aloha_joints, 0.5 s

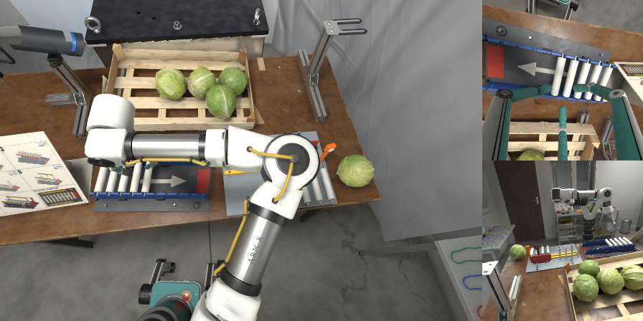R joints 113 28 -93 120 100 -75 17, 517 57 180, 6 20 -98, 27 94 21, 47, tips 0 -30 200, 26 15 200, -26 15 200. Torso joints 253. Base. Camera 227 -263 868, 41 -2 -91, 3 -100 3
[1.964, 0.494, -1.624, 2.087, 1.738, -1.317, 0.297, 0.27, 0.000, -0.030, 0.200, 0.026, 0.015, 0.200, -0.026, 0.015, 0.200, 0.253, 0.000, 0.000, 0.000]

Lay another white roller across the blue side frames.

[2.121, 0.614, -1.568, 2.118, 1.881, -1.456, 0.639, 0.27, 0.000, -0.030, 0.200, 0.026, 0.015, 0.200, -0.026, 0.015, 0.200, 0.254, 0.000, 0.000, 0.000]
